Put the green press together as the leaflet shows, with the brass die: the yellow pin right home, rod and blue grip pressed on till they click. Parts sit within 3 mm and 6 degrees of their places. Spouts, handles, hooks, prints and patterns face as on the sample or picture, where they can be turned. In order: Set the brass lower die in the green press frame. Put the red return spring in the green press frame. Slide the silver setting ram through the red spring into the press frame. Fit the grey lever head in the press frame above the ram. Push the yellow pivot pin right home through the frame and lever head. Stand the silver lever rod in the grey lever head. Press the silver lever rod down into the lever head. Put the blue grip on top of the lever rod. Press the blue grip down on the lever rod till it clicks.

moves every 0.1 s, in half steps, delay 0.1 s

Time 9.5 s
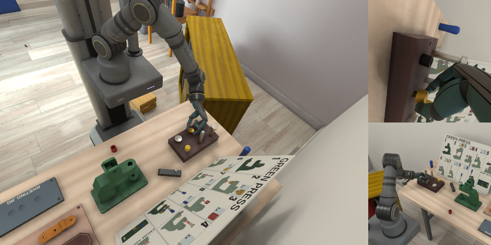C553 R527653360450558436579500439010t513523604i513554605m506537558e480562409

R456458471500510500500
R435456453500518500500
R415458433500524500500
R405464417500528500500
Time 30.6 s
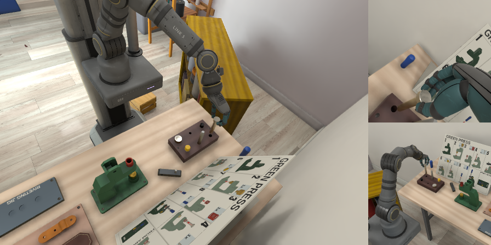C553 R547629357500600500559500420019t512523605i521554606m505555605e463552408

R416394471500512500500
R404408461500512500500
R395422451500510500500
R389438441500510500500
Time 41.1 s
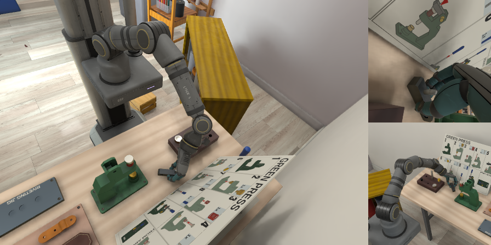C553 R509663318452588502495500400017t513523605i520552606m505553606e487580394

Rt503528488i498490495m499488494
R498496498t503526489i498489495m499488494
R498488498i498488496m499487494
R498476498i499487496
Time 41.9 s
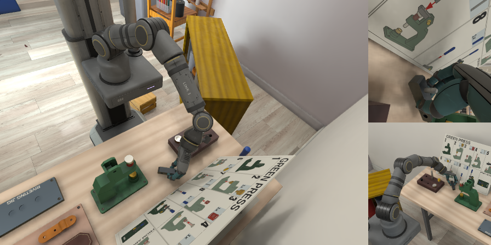C553 R509659318452588502495500400013t514527604i520553605m504553605e486577395

hold
hold
Rt501524490
hold
R498484500500496500500
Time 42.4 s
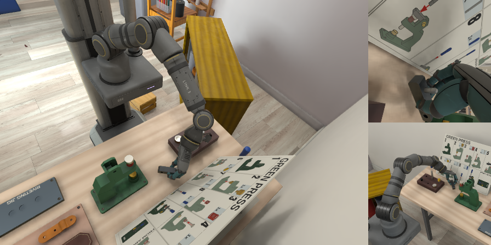C553 R509657318452588502495500400013t514527604i521553605m504553605e485576395

R496462500500490500500
R490430498500478500500
R480400496502468500500
R468378492502458500500
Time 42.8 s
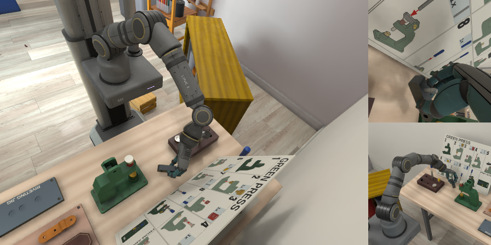C553 R508649317452588498504500400013t514527604i521553605m504553605e482570397

R456366489502454500500
R444364487500452500500
R434366485500452500500
R420378483500452500500
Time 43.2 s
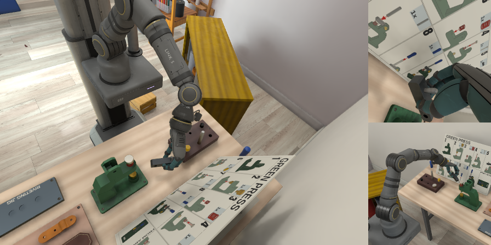C553 R502632316454588488526501403013t514527604i521553605m504553605e472559402

R408390483500452500500
R396412483500454502500
R384436483500454502500
R388464485500460502500t500524490i497486495
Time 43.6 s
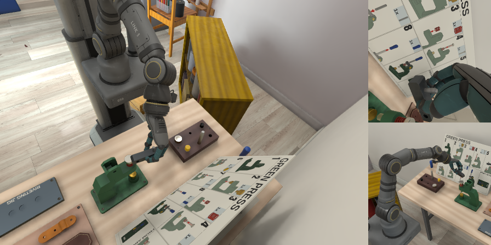C553 R486614312459588476552501414013t514527604i521553605m504553605e454548410

R404488487500466500500
R432502491500476500500
hold
hold
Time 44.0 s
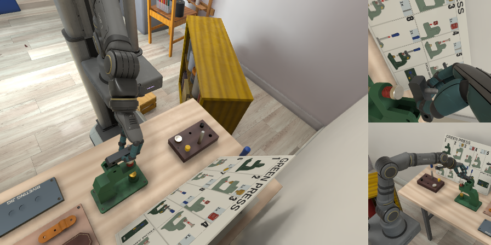C553 R474613310463588470564501423013t513527604i519553605m504553605e447547413

hold
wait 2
R500504500
R500508500498500500500
R500510500
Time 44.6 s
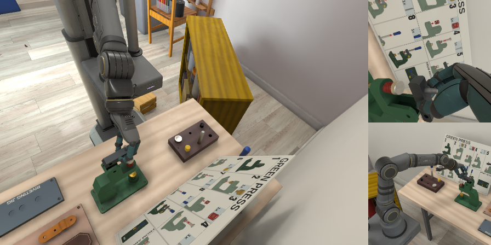C553 R473613310463588470565501424013t513527604i519553605m504553605e447547413

R500512498
R500512498
R500514498
R500522500
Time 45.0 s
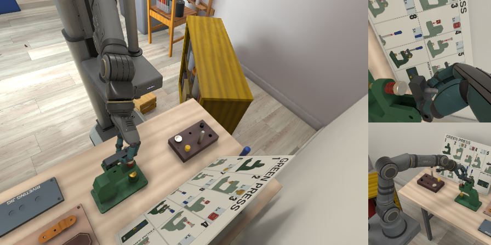C553 R473615310463588469565500424013t513527604i519553605m504553605e447547413

R500530500
R500532500
R500528500
R500518500
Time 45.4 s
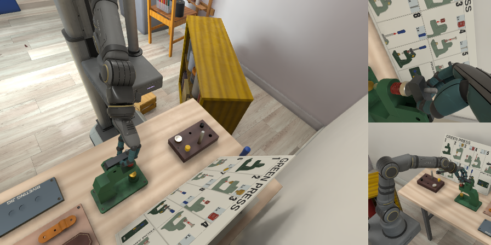C553 R473620310463588469565500424013t513527604i519553605m504553605e448547411

hold
hold
hold
hold
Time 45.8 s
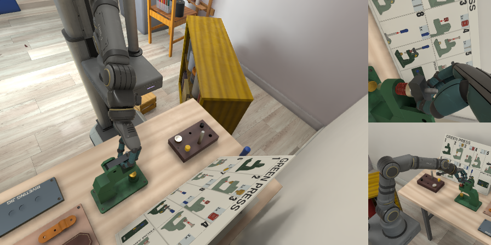C553 R473622310463588469565500424013t513527604i519553605m504553605e448547411

R500502498t500512496i500493498m500493497
Rt501500500i500499500m500499500
Rt500499500i500501500m500501500
R498500500t500499500i499502500m500502500
R498498500t500499500i500503500m500502500
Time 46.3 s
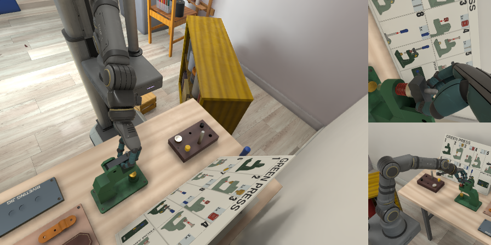C553 R473622310463588469565500424018t513524605i519555605m504554606e449547411

R500494500t500498500i500503500m500503500
R500478498t500492500i500508500m500508500
R500460498i500506500m501507500
R500448500i501504500
R504448504
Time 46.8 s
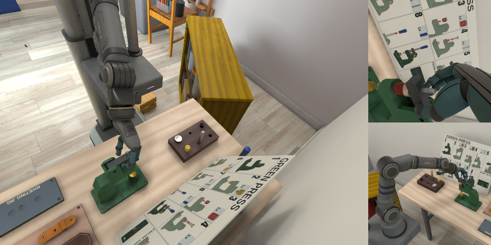C553 R473619310463588469565500424032t513517605i519562605m505562606e448547412

R518462514504500496500
R538482526508500492500
R565504543512502486500
R585524555514502482500
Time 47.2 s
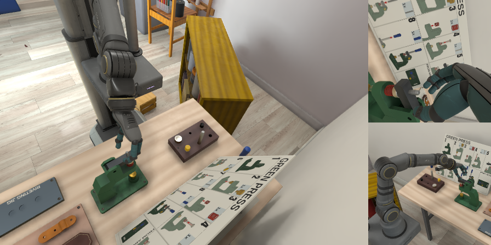C553 R475613312465589470565500424034t513516605i520563605m505563606e447546414

R599544559516504478500
R605558559518504476500
R607572557520504474500
R607578553520504474500
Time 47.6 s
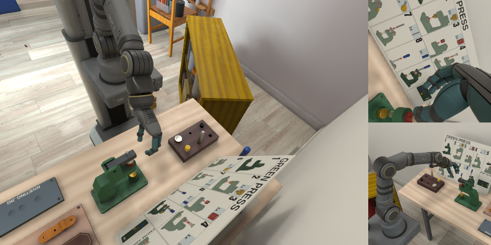C553 R491620322475595479563500423034t513516605i520563605m505563606e450547414

R605584551520502474500
R605584551520502476500
R603584551520502476500
R599578551518504476500
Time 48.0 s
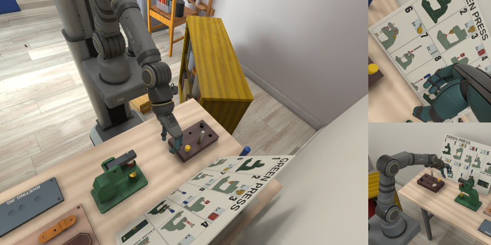C553 R506631329486598489562500422034t513516605i520563605m505563606e454549410

R583568545516504478500
R564558537512502482500
R538552524
R520552512504500494500
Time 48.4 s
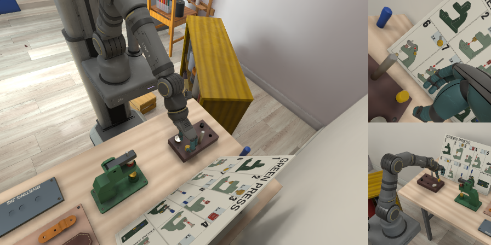C553 R520642337497600498561500421034t513516605i520563605m505563606e461552406

R508550506
R502544500
R498530500
hold
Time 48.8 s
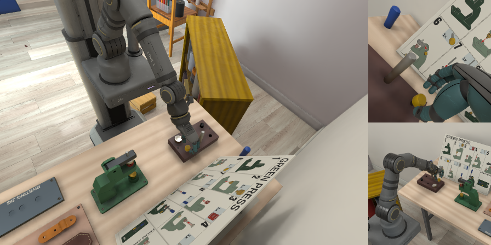C553 R523650339500600500561500421034t513516605i520563605m505563606e464554404

hold
hold
hold
Rt500506500i500495500m500494500
hold
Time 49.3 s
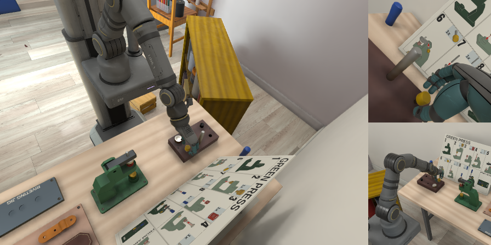C553 R523652339500600500561500421033t513516605i520563605m505562606e465555403

Rt500506500i500494500m500494500
Rt500505500i500494500m500494500
Rt500504500i500494500m500494500
Rt500504500i500494500m500494500
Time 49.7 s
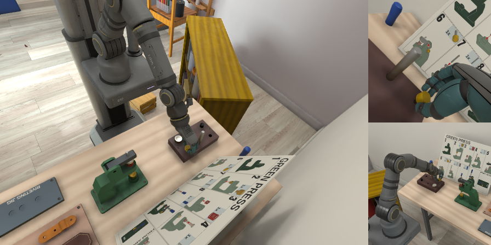C553 R523652339500600500561500421018t513524605i520555606m505554606e465555403

Rt499500500i500494500m500499500
Rt500505498i499497499m500497498
Rt501516495i499494497m500492496
Rt502522492i498492496m500490495
